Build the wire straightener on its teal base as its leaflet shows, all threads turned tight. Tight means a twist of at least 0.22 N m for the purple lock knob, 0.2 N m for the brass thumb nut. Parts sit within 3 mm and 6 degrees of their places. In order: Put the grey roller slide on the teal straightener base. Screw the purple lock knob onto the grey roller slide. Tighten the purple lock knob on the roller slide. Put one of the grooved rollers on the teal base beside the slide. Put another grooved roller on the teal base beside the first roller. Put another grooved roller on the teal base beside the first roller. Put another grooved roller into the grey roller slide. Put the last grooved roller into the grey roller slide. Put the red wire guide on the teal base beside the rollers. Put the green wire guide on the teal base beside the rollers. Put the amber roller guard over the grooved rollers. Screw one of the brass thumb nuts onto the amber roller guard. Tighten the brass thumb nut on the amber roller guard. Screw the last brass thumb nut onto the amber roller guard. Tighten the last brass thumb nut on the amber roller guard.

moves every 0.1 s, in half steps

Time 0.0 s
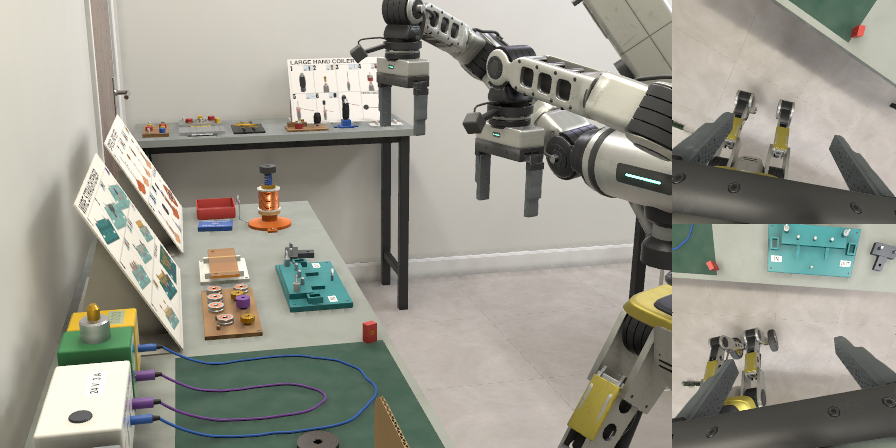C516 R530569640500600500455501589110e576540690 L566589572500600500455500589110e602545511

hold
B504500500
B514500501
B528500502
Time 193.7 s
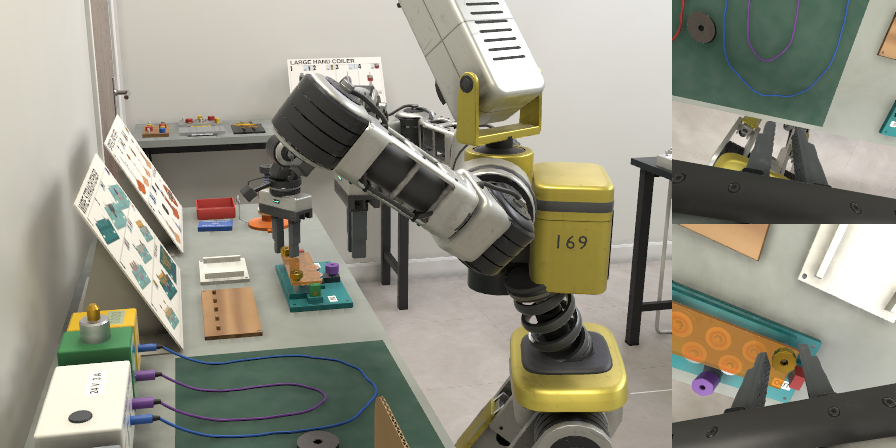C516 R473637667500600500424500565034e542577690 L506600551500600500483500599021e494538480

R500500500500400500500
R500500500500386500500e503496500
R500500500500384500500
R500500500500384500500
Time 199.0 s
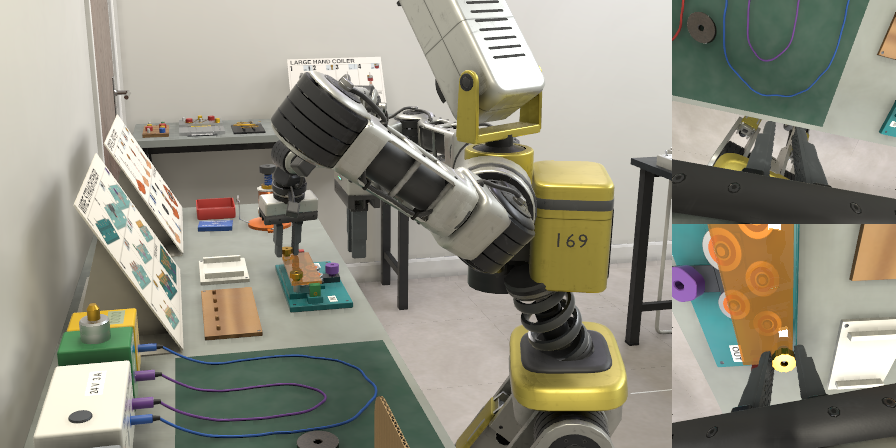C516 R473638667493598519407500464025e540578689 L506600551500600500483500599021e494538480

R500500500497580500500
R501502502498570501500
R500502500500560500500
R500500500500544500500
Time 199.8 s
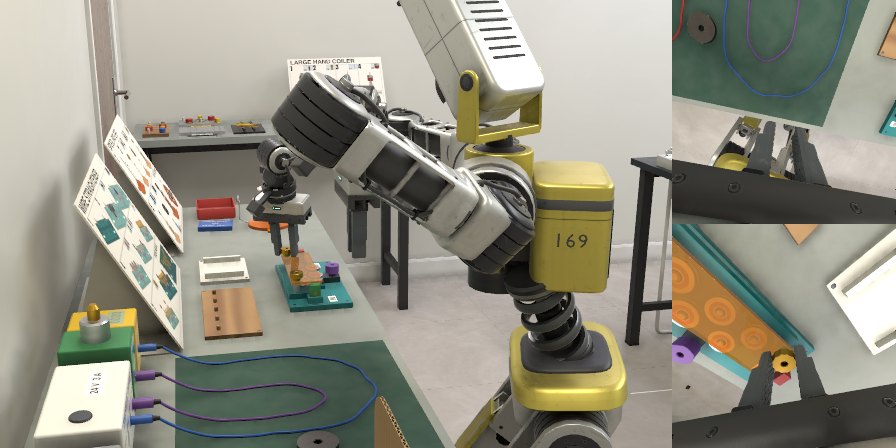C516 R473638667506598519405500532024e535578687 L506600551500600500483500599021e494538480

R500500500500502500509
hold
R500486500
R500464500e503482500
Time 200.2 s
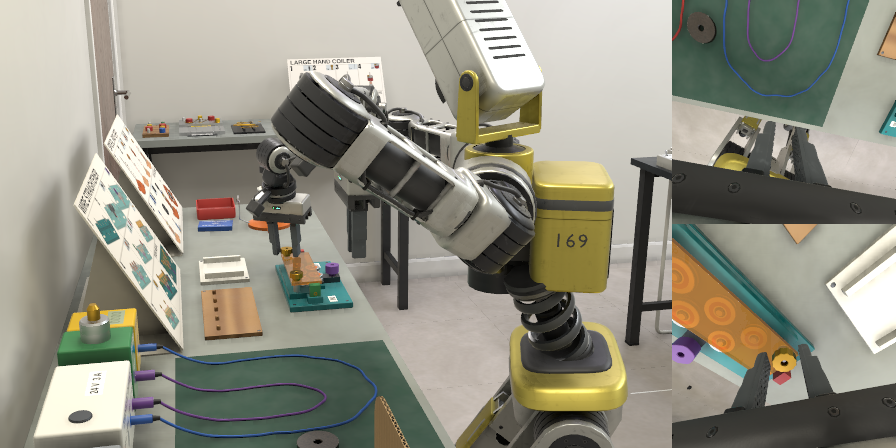C516 R473637667506598519406500533033e535578687 L506600551500600500483500599021e494538480

R500438500e506472501
R503418500e504466499
R518410501496504501500e516472505
R537412503491510504500e538476514
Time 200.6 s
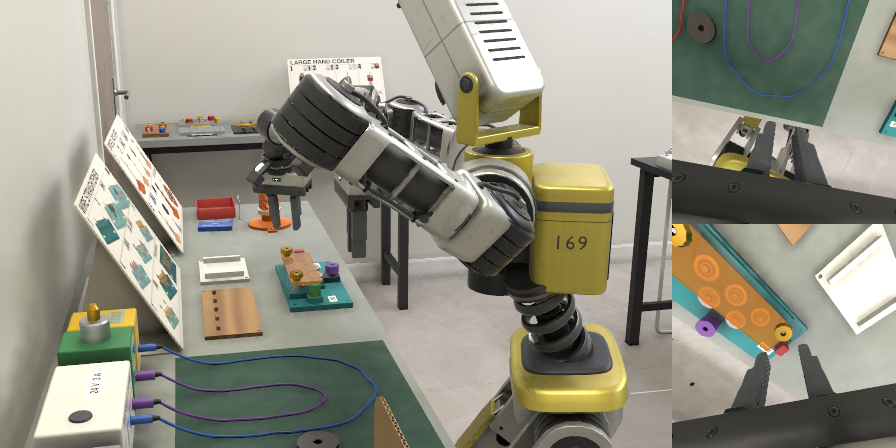C516 R475621667506598517406500534033e537572688 L506600551500600500483500599021e495538480

R558432507483518507500
R570450508478522511500
R565468507480520510500
R550480503485514506500
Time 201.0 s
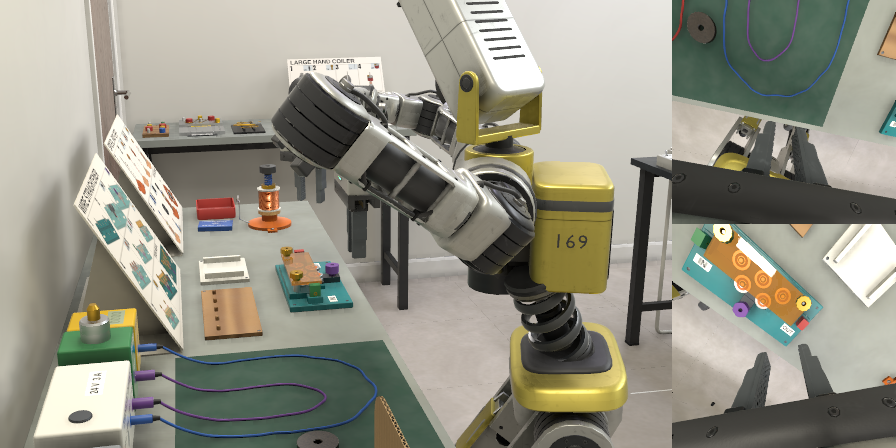C516 R488609669500600504411498546033e553571693 L507600551500600500483500599021e494538480

R527490500491508502500
hold
hold
hold
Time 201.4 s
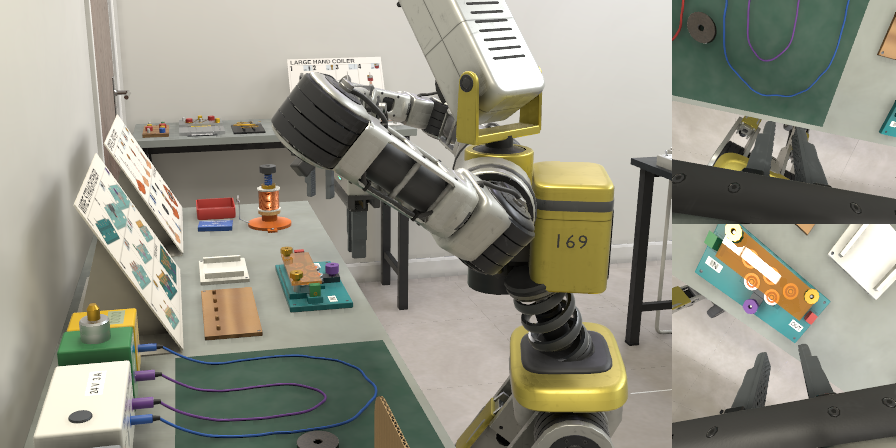C516 R491608669499600500413500550033e557572694 L506600551500600500483500599021e494538480

hold
hold
hold
hold
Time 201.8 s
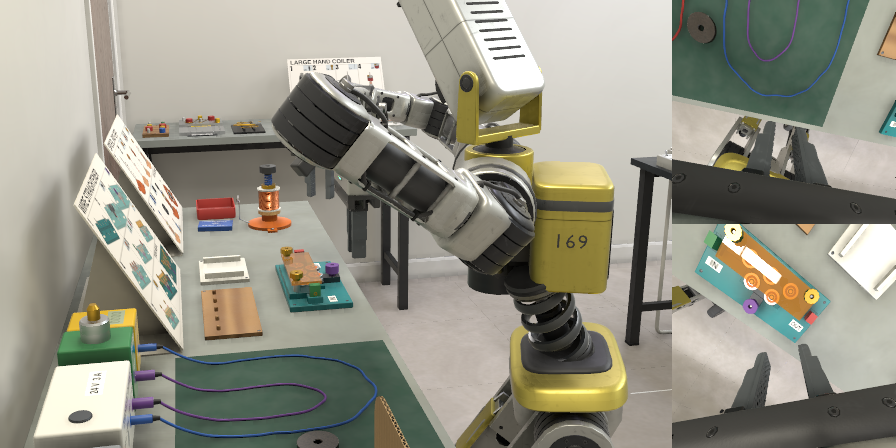C516 R491608669500600500413500550033e557572694 L506600551500600500483500599021e494538480

hold
hold
hold
hold
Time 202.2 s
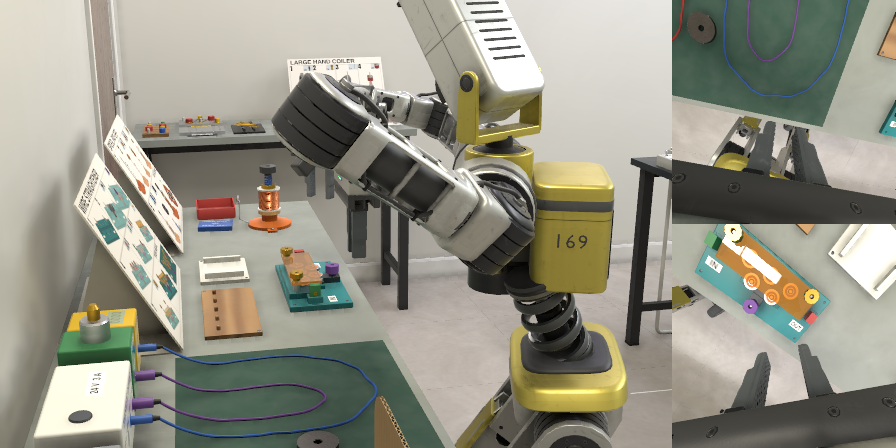C516 R491608669500600500413500550033e557572694 L506600551500600500483500599021e494538480

done
